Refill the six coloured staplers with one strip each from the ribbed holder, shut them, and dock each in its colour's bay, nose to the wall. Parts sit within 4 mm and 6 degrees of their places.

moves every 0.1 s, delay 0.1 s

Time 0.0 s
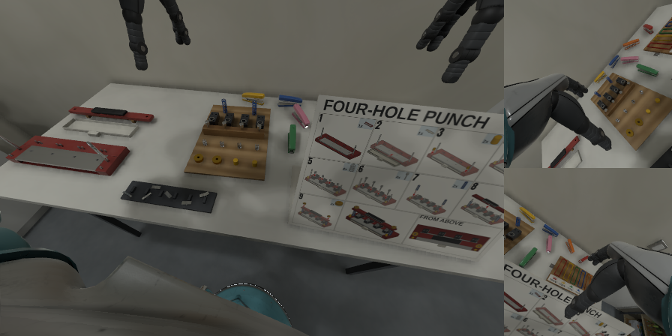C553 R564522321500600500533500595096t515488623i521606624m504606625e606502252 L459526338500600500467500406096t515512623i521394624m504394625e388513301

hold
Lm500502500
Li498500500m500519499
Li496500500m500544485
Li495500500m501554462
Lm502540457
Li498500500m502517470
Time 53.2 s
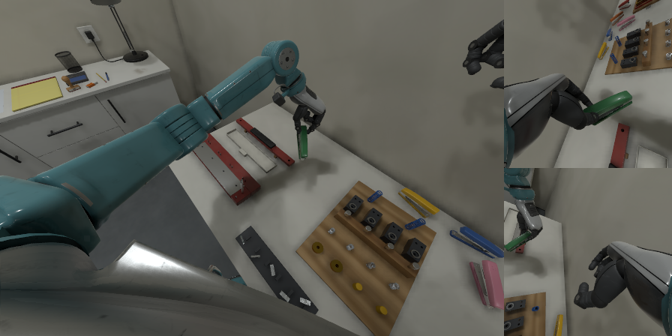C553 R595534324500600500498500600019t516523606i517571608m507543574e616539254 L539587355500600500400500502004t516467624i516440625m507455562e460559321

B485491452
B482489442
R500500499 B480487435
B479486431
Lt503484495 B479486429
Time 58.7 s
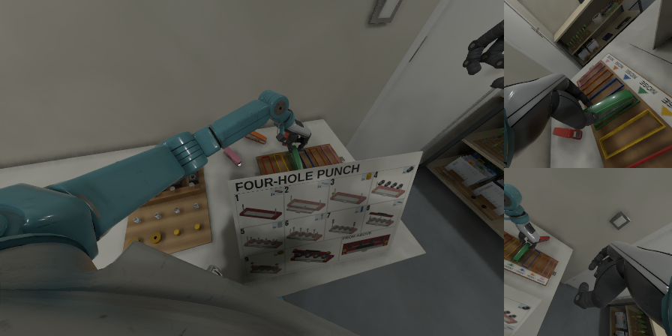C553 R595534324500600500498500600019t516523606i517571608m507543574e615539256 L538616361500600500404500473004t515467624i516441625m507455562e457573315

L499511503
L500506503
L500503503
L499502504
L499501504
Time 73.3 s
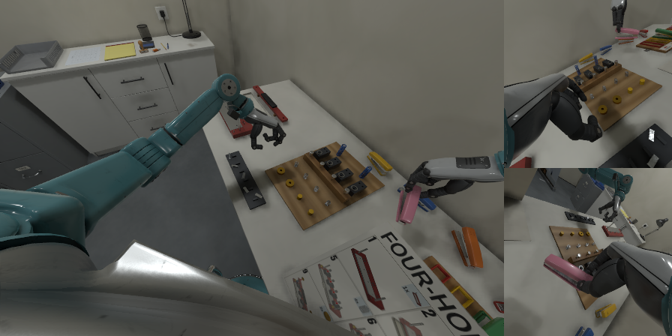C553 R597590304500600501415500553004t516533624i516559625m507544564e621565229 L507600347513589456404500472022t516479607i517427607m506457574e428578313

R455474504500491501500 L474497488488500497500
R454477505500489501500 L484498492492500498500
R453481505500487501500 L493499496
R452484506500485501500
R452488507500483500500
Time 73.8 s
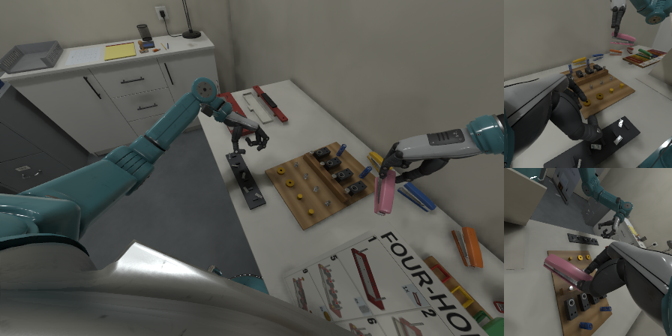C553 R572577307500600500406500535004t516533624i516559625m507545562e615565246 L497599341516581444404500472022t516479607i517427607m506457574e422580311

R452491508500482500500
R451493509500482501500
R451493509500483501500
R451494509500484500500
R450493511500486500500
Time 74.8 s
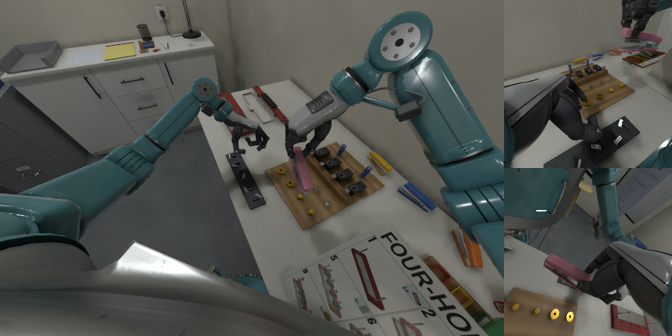C553 R518569318500600500402500482004t516533624i516559625m507545562e582552281 L497599341516581444404500473022t516479607i517427607m506457574e422580311

R450492514501495501500e458481518
R450492514500496500500e459475514
R457493513500497500500e464471511
R466495510501498501500e472475507 L500500500
R479497507501498501500e481484503
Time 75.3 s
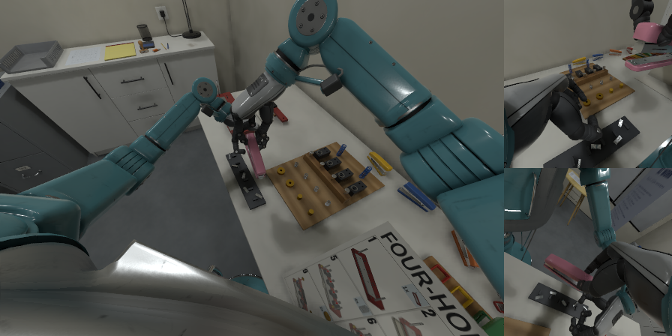C553 R493566325501600499404500473004t516533624i516559625m507545562e561539288 L497599341516581444404500473022t516479607i517427607m506457574e423580311

R491498503
hold
hold
hold
hold
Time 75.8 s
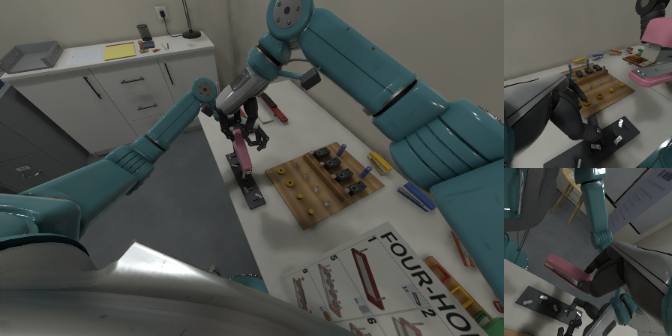C553 R489565326500600500404500472004t516533624i516559625m507545562e559537288 L497599341516581444404500473022t516479607i517427607m506457574e422580311

hold
B500503496
B501509489
B503516482
B504522475
B505528468
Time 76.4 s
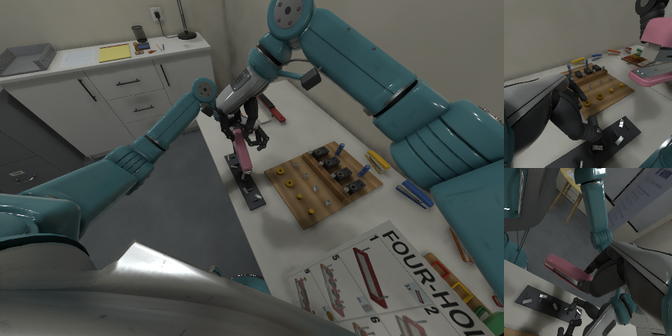C553 R489565326500600500404500472004t516533624i516559625m507545562e559537288 L497599342516581444404500473022t516479607i517427607m506457574e422580312

B506534461
B507540454
B508544448
B509549443
B510553438
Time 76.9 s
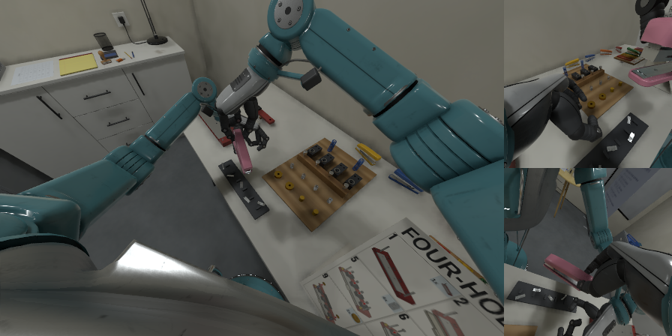C553 R489565326500600500404500472004t516533624i516559625m507545562e558537288 L497599342516581444404500473022t516479607i517427607m506457574e422580314

B512557434
B513560430
B513563426
B514565423
B514567422
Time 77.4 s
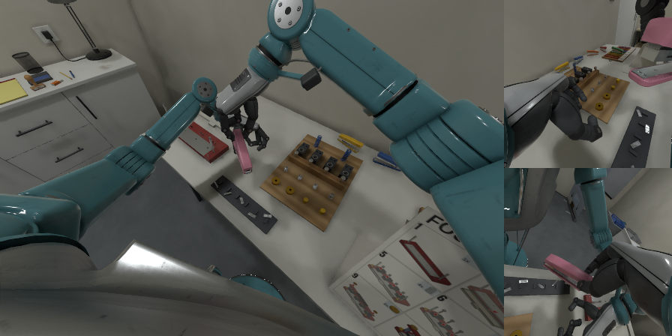C553 R489565326500600500404500472004t516533624i516559625m507545562e558537288 L497599341516581444404500473022t516479607i517427607m506457574e422580315

B514568421
B515568419
B515569419
B515568420
B514567422
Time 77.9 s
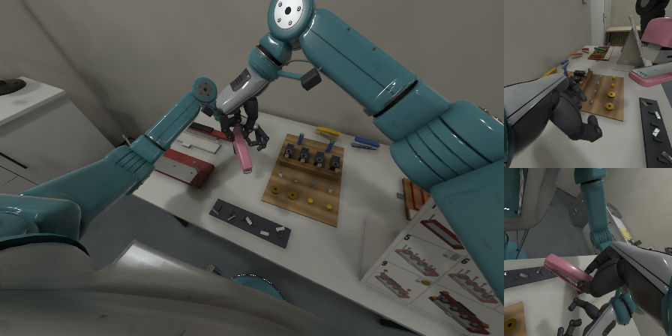C553 R489565326500600500404500472004t516533624i516559625m507545562e558537288 L497599341516581444404500473022t516479607i517427607m506457574e422580315

B514565424
B513563426
B513560429
B512557433
B510553438
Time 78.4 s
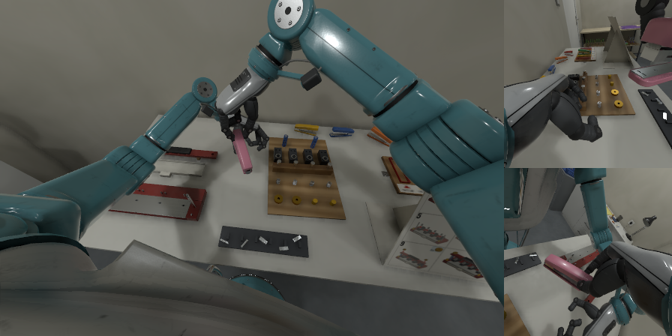C553 R489565326500600500404500472004t516533624i516559625m507545562e558537288 L497599341516581444404500473022t516479607i517427607m506457574e422580314

B509548443
B508544449
B507539455
B506534461
Rt501517494 B505528468
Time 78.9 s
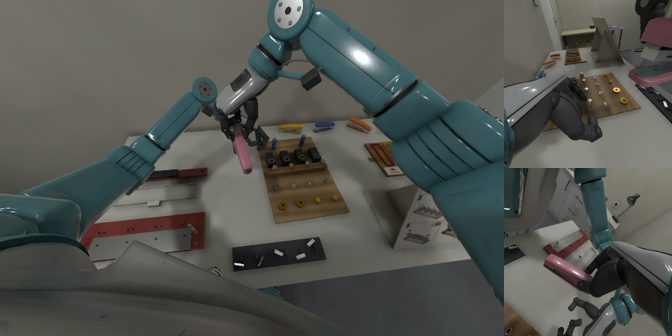C553 R489565326500600500404500472004t516533624i516559625m507545562e559537288 L497599341516581444404500473022t516479607i517427607m506457574e423580312

B503522475
B502515481
B501509489
hold
hold
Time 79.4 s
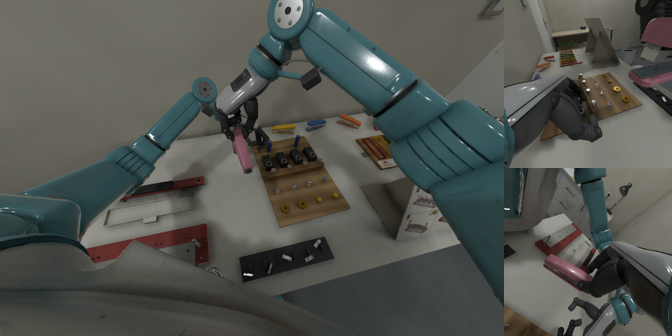C553 R489565326500600500404500472004t515533624i516560625m507545562e559537288 L497599341516581444404500473022t516479607i517427607m506457574e422580311

hold
hold
hold
R500512500e504500500
R501526501e508503499
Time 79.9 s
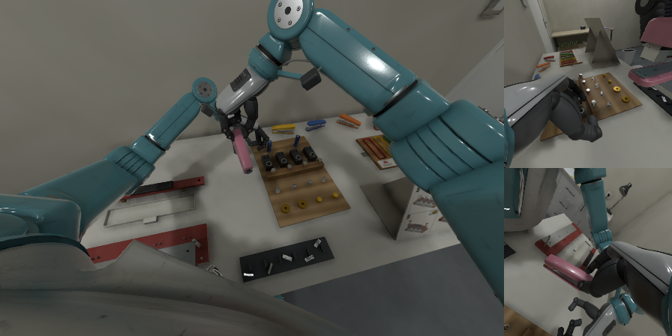C553 R489567326500600500404500472004t515533624i516560625m507545562e560537288 L497599341516581444404500473022t516479607i517427607m506457574e423580311

R502540501500501500500e511507499
R502550501e510508498
R503554501500501500500e507513498
R503554502500502500500e502522498 L500502499
R502555502e499528497 L497511498498500500500
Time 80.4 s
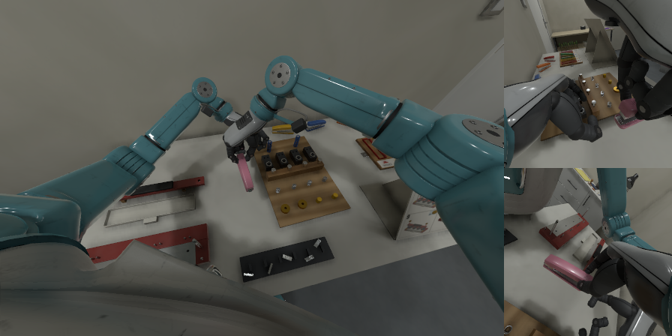C553 R490593327500600500403500474004t515533624i516560625m507545562e563544287 L497599341516581444404500473022t516479607i517427607m506457574e422580311

R502553502500501500500 L493521497496500499500
R502548501500501500500 L488533495494500498500
R501541501 L485542493493500498500
R500530501 L486545491493500498500
R500519500 L489543490493501498500
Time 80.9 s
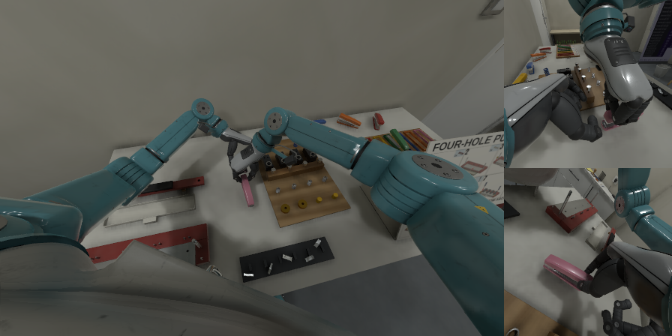C553 R491617327500600499403500475004t515533624i516560625m507545562e560557285 L491617338519574435404500473022t516479607i517427607m506457574e421586305

R500514501 L494535487
R500512501 L499527484498500500500
R499507501 L502519485
L503514487
R500501500 L503509492
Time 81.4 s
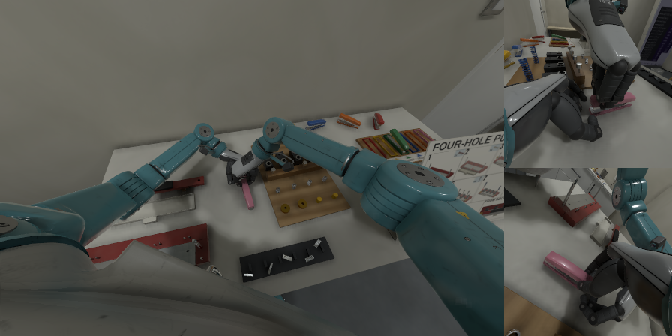C553 R491622328500600500403500475004t515533624i516560625m507545562e558560284 L490631330519571432404500473022t516479607i517427607m506457574e420591299

L501504496
hold
R500501500500501500500
hold
hold
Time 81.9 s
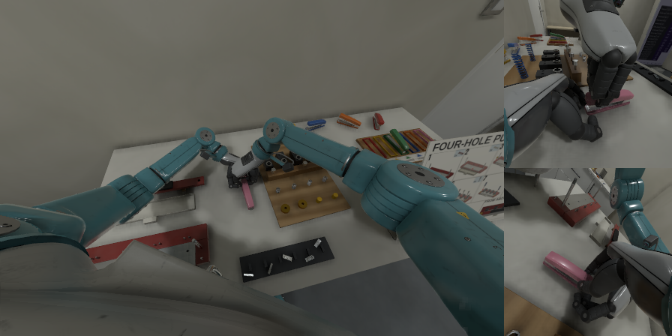C553 R491622328500600500403500476004t515533624i516560625m507545562e558560284 L491632329519571432404500473022t517479607i517427607m506457574e420592298

L501501499t500497500i500503500
L501502498t501495500i501505500
L501502498
Li500504501
Li500504501
Lt499498500i500505500
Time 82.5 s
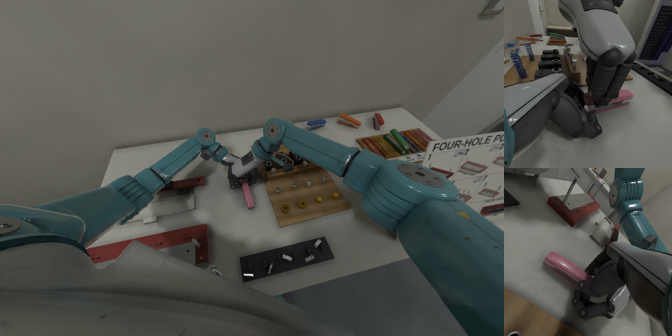C553 R491622328500600500403500476004t515533624i516560625m507545562e558560284 L491632329519571432404500473014t518474607i517433608m506457574e420592298

Lt500497500i501505500
Lt500496500i500505500
Lt499502500i500505500
Lt499499499i500502499
Lt500495497i501504497m500500498
R500499499 L499502499t501490496i502507496m500500497
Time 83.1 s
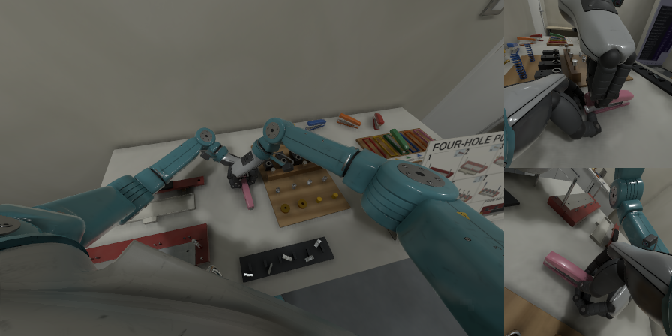C553 R491622328500600500403500476004t515533624i516560625m507545562e558560284 L491632329519571432404500473010t517473606i518439608m506457574e420592298

R501491497500499500500 Li502508496m500500497
R502483494 Lt500491496i501510495m500500497
R503478490500499500500 Lm500500497
R503477486500499500500 Lm500500497
R504480482500498500500
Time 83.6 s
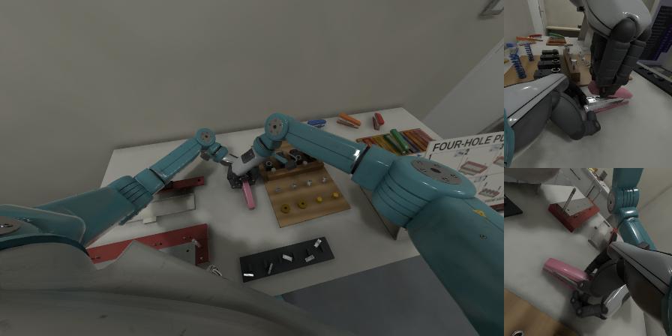C553 R492615324500600500403500475004t514533624i516560625m507545562e565556284 L491632329519571432404500473008t518470607i518438607m506456569e420592298

R506483479 Lm500500497
R507487477e522491497
R507491475499499500500 Lm500500497
R507495474
R507500474t504517494 Lm500499498
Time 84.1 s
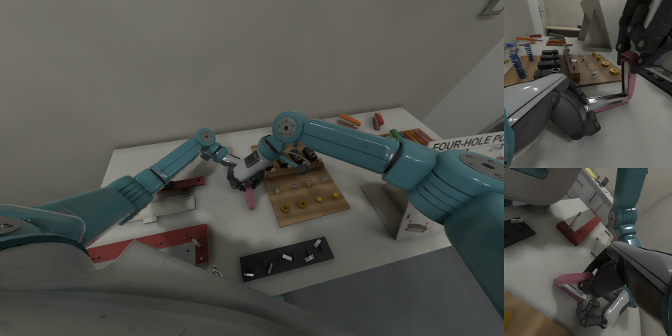C553 R495607313500600501404500473004t514533624i516560625m507545562e577553282 L491632329519571432404500473008t518470607i518438607m506456565e420592298

R507505474
R507509474
R507513477
R507516480e512505493
R505520482
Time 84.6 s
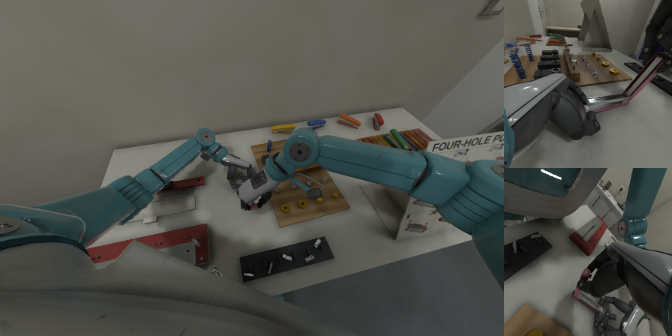C553 R499610299500600500404500473004t516533624i516560625m507545562e586555278 L491632329519571432404500473009t518470607i518438608m506455563e420592298

R504522485
R504523488
R503523492
R502520495
R501516498
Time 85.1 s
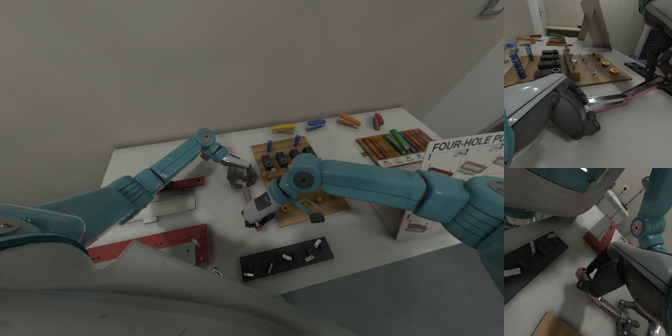C553 R501622292500600500404500473004t516533624i516560625m507545562e588561275 L491632329519571432404500473009t518470607i518438608m506455563e420592298

R500509499
hold
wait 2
Rt500509498i501492498 L500501500t500495498i501506498
R500499500t501500500i500499500 L500500500t500499500i500501500
R500498500t500499500i500501500 L500499500t500501500i500499500
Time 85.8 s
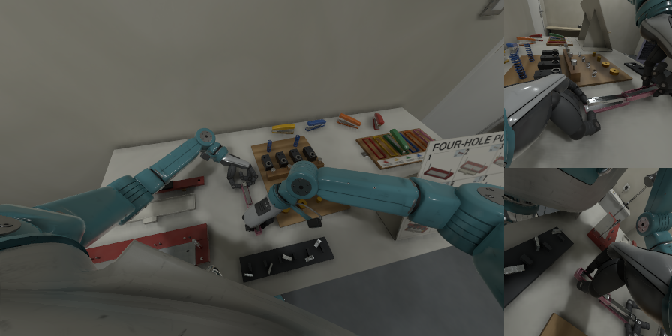C553 R501625292500600500404500473005t516532624i515561625m507545562e588562274 L491632329519571432404500473009t518470607i518437608m506455563e420592298

R500496500t500499500i500501500 L500498502t500502500i500498500
R500489500t500499500i500502500 L498492508t500503500i500498499
R502480501t500498500i500502500 L496483514t500504501i500497500
R508473506501504501500t500492500i500508500m500499504e511482500 L497468512502502498500t499503500i499496500m500501504
R515472512501510501500t499492500 L501456505504504497500m500501507
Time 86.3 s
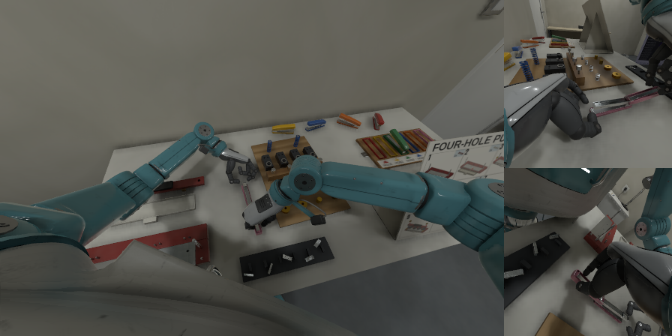C553 R503617293500600501403500475011t516528624i515565626m507544563e590557275 L490624333519571433403501474015t518475607i517433608m506456564e420589301

R521481517501514501500i500506500m500499507 L504450496506506497500m500501507
R526492521500517502500m500499507 L506449489507507496500m500500506
R528497523500518502500m500500506 L508451485508509495500m500500504
R528498522501518502500m500501504 L510455483509510494500
R528497522501518502500 L511467482510512493500
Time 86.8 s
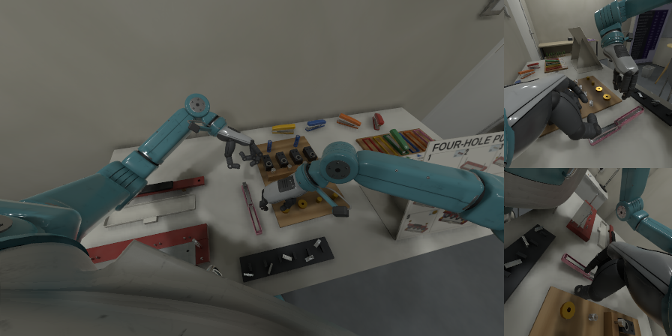C553 R516611304497600502400497505020t515522624i515571626m507543573e602554267 L493598328516580442401512489016t517475607i517432608m506457573e417585304

R528498522501518502500e517494486 L511480483511513493500m500500501
R528498522501517501500 L512490484511514494500
R528498522501517501500 L511496485511514495500
R528497522500518502500 L511499485511514495500
R528497522500518503500 L511500485511514495500
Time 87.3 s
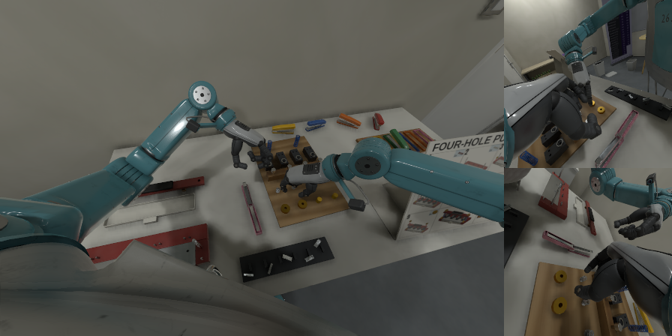C553 R531610316495600504408493538020t515522624i515571626m507544574e610552260 L499593319512589456404522518016t517475607i517432608m506457574e422585306

R528498522500518503500 L511500485511514496500
R527498521500517502500 L511499485511515497500
R522498517501514501500 L511499484510515497500
R516499513501510501500 L512500484510515498500
R508499507500506501500 L514503482510515498500
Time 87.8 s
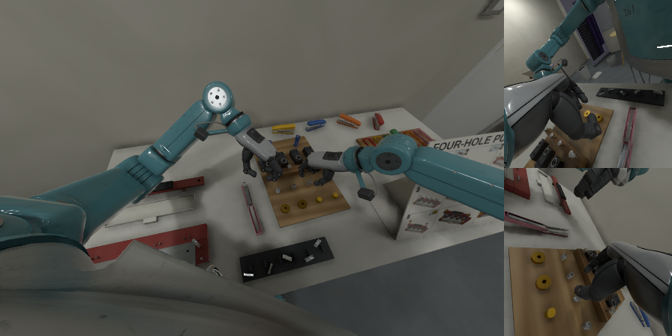C553 R544609326492599507422490562020t515522624i515571626m507544574e613551256 L505593312507596472415520548016t517475607i517431608m506457574e428585308

L516506478510515499500
L521510473510515500500
R500500500 L525514468510515500500
L528519465509514500500
L530522463507512500500
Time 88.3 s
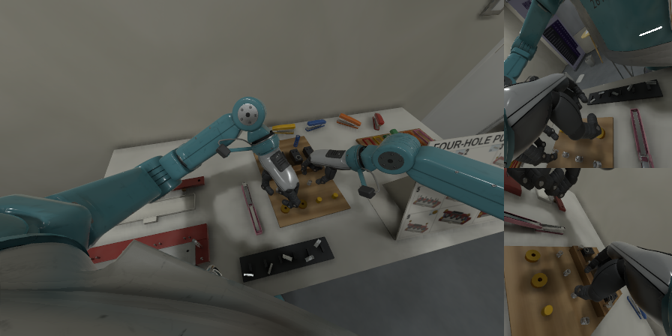C553 R544609326492599506423490563020t515522624i515571626m507544574e614551255 L517599297502599489432509573016t517475607i517431608m506457574e441586308

L531524462506510500500e525503495
L530526462505508500500e523500496
L529526464504506500500e525503492
L528526465503505500500
L523521472502504500500
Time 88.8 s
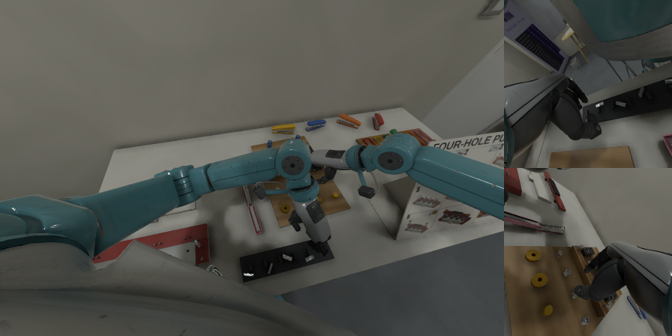C553 R544609326492599506423490563020t515522624i515571626m507544574e613551255 L533613277500600498444502583016t517475607i517431608m506457574e455589303

L517514480502503500500
L509508489501502500500
L504504495
hold
hold
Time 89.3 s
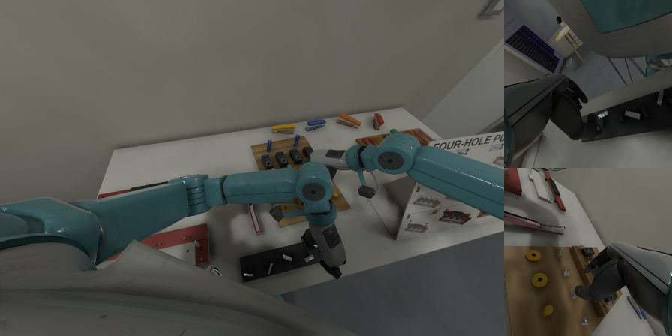C553 R544609326492599506423490563020t515522624i515571626m507544574e614551255 L538618271500600500446500584016t517475607i517431608m506457574e461590300

hold
Rt500506501i503508500
Rt501515497i503510501
Rt502519495i503510501
Rt503518494i503510500
Rt503517493i502510500
Rt503517491i501510499
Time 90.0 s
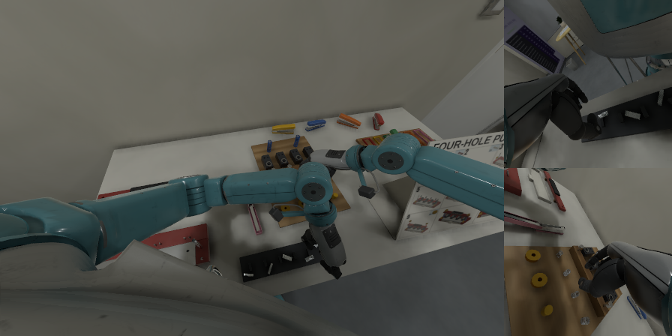C553 R544609326492599506423490563006t518543619i520585626m507544574e614551255 L538618271500600500446500584016t517475607i517431608m506457574e460590300

Rt503516490i501507499
Rt503515489i500505500
Rt503513489i500503500
Rt502511491i500502500
Rt502509492i500504500
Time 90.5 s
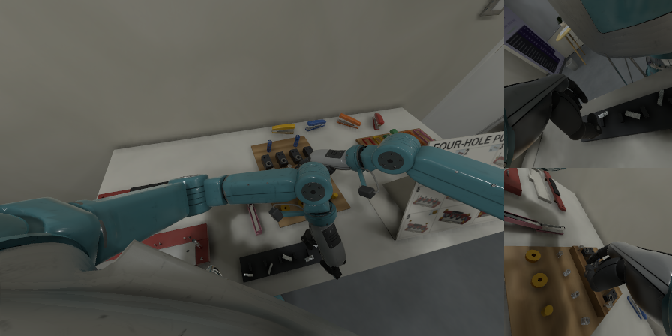C553 R544609326492599506423490563000t523567604i521595626m507544574e614551255 L538618271500600500446500584016t517475607i517431608m506457574e460590300

Rt502510490i500503500
Rt503510490i501504499
Rt502509491i500505499 Le499490511
Rt501506494i500504499 Le498480521
Ri500502499 Le498475524
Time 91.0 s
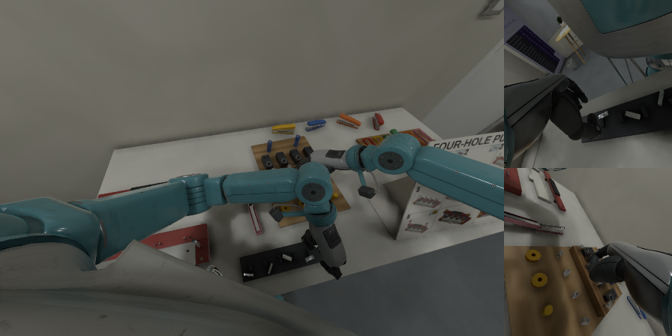C553 R544609326492599507423490563000t526581591i521603625m507544574e614551255 L538618271500600500446500584016t517475607i517431608m506457574e460586305

Ri500503499 L500500500e499474523
Ri500501500 Le500472521
Ri500499500 Le501473518
Ri501500500
Ri501500500
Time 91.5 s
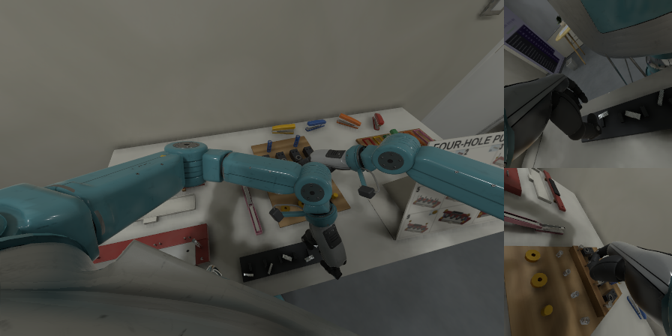C553 R544609326492599507423490563000t526582590i521605624m507544574e614551255 L538618271500600500446500584016t517475607i517431608m506457574e460573314

Ri500499501
Ri500499501
Ri500501500
Ri500501500 L500502500t501496500i501504500
L499510500500501500500t500497499i500503499
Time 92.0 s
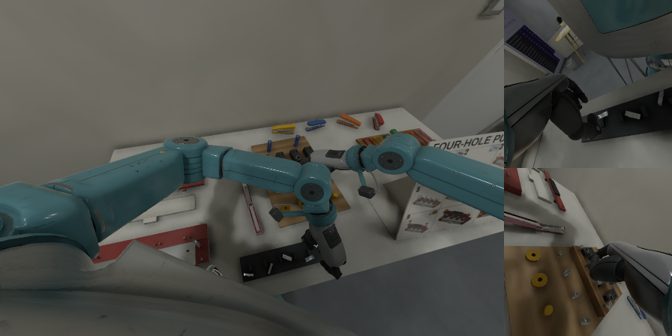C553 R544609326492599506423490563000t526582590i522609623m507544574e614551255 L538618271500600499446500584016t517475607i517432608m506457574e460573314

L497519500t500500499i500501500
L497524499501502500500t500501500i500501500
L497524499t500497499i501505499m500500498
L498518499t500498500i500502500m500499500
L499512500t500497499i500503499
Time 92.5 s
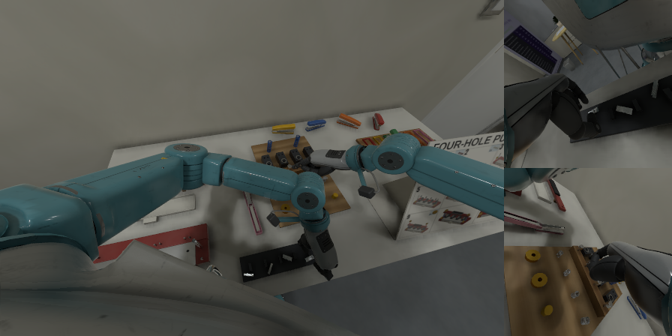C553 R544609326492599506423490563000t526582590i521609623m507544574e613551255 L537628271500600500448500586010t517472606i518437607m506457573e458578312

Lt500499501i499499501m500500501
Li500499500
L500500500
L500500500
Rt499500499 Lt500496499i500504500
Lt500495499
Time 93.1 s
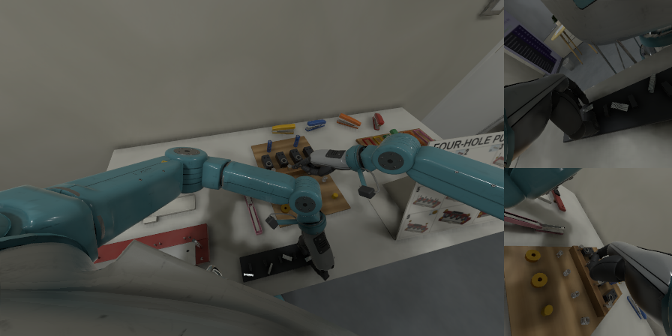C553 R544609326492599506423490563000t526581591i521609623m507544574e614551255 L537630271500600500448500586008t517470607i518437608m506457574e458579311

Rt499501499 Lt500496500i500505500
Li501505500
Lt501499500i501505500
Rt499501499 Lt501498500i501505500
Lt500497500i500505500
